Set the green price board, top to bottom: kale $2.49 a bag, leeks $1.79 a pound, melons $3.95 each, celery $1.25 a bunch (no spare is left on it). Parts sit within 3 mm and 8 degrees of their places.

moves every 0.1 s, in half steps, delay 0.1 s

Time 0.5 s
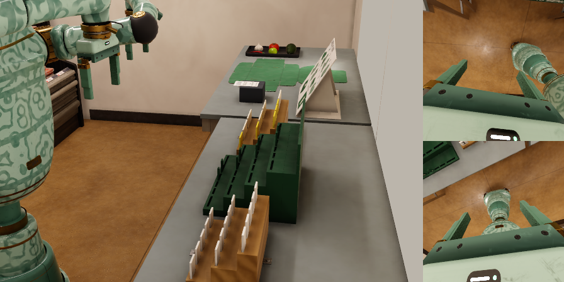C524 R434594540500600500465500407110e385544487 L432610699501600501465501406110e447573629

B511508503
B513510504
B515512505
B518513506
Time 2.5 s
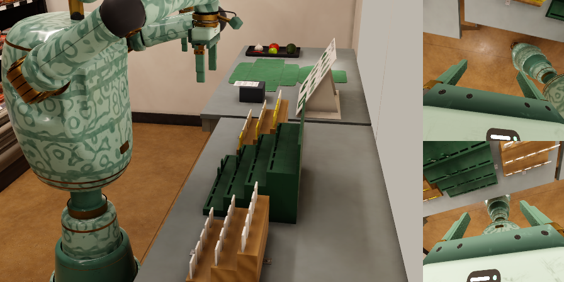C524 R498594572500600500475500403110e453544513 L478611730500600501476501403110e499573662

B524518508
B522517507
B520515506
B518513506
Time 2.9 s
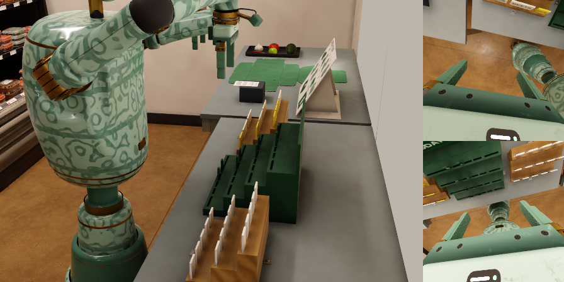C524 R510594580500600500477500403110e467544520 L487611737500600501478501402110e510573670

B515512505
B513510504
B511508503
B508506503
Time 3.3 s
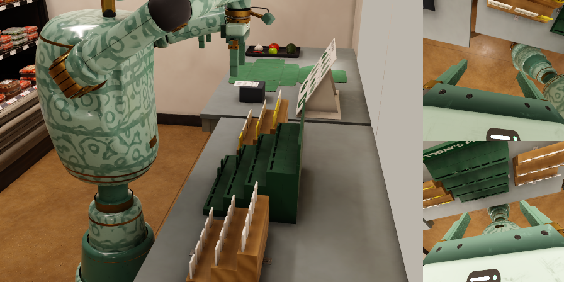C524 R518594585500600500479500402110e477544524 L493611742500600501480501402110e517573675

B505504502
hold
hold
hold
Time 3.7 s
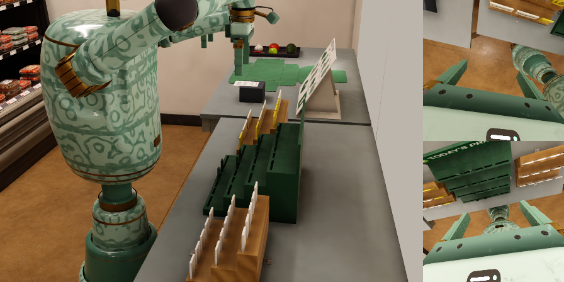C524 R520594586500600500479500402110e480544526 L494611743500600501480501402110e519573677

hold
hold
hold
hold
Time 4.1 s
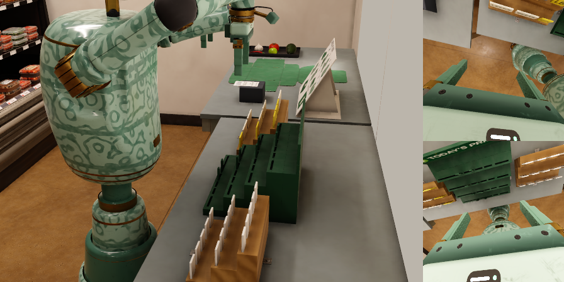C524 R520594586500600500479500402110e480544526 L494611743500600501480501402110e519573677

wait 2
L495500503501500502500
L488500503501502506500
L481500507502502510500e502518508
L474498510504502514500e502532514
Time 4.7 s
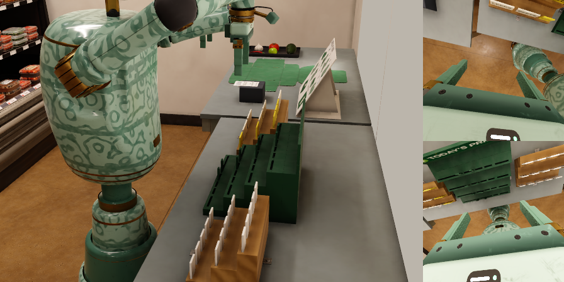C524 R520594586500600500479500402110e480544526 L493611743498600501479501402110e519573677

L467496514504504518500e501534517
L458494515504504522500e500540520
L452492516505504524500e499548522
L448488516505504529500e497554526
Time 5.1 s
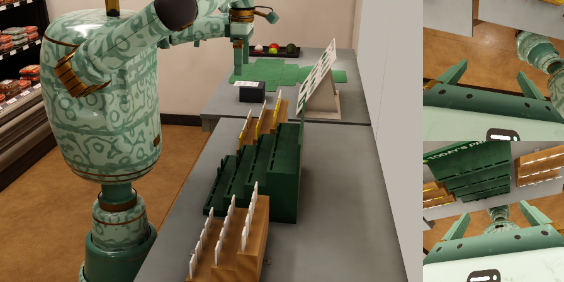C524 R520594586500600500479500402110e480544526 L486610746485599504477501403110e520580680

L446482517505506533500e494558529
L441474517505506538500e489564534
L440466513504504542500e484568536
L439458511505504544500e477572540
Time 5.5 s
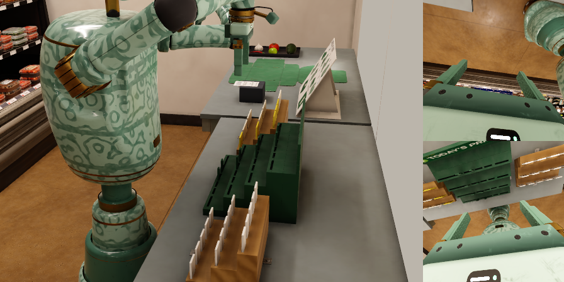C524 R520594586500600500479500402110e480544526 L474606750462592509473498404110e518593687

L442448508504504547500e470574545
L448440502502502552500e463572548
L456432496501500555500e457572549
L465424492502500556500e447568552
